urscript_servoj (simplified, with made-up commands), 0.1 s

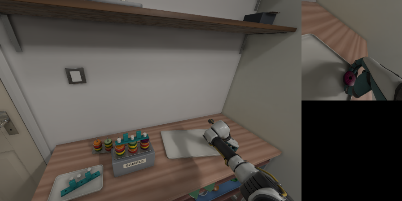R joints 15 59 63 20 -86 91, 319 -756 19, 0 0 -100, -37 -93 0, 42, tips 15 16 125, 24 74 126, 6 74 126, -10 40 66, -22 39 60. Torso joints 292. Base. Camera 109 -54 622, 76 -48 -44, -52 -86 4
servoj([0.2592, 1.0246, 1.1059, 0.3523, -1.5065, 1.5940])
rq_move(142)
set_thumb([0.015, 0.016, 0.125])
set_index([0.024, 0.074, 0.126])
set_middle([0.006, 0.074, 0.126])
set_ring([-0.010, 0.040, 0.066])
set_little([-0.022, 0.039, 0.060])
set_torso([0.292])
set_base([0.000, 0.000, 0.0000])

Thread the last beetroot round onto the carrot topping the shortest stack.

servoj([0.2462, 1.0597, 1.1499, 0.3889, -1.5430, 1.6030])
rq_move(180)
set_thumb([0.015, 0.021, 0.124])
set_index([0.024, 0.072, 0.125])
set_middle([0.006, 0.072, 0.125])
set_ring([-0.010, 0.041, 0.065])
set_little([-0.021, 0.039, 0.059])
set_base([0.000, 0.000, 0.0001])
